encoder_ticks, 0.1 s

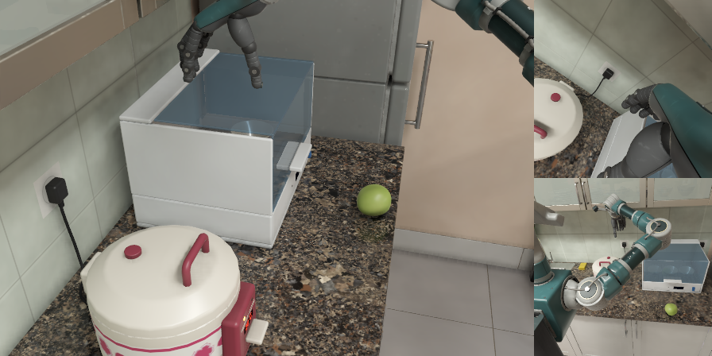R joints 120 44 -97 93 -96 78 -130, 605 -151 1368, 1 0 -100, 100 0 1, 91, tips 15 -6 124, 21 99 125, 4 101 125, -12 101 122, -28 100 104. Torso joints 857. Camera 337 584 1687, 22 -81 -54, -97 -26 0
3415,2553,947,3110,955,2940,568,91,15,-6,124,21,99,125,4,101,125,-12,101,122,-28,100,104,857

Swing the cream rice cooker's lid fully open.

3390,2541,933,3166,897,2910,645,72,15,6,124,21,87,125,4,89,125,-13,89,122,-28,95,106,857
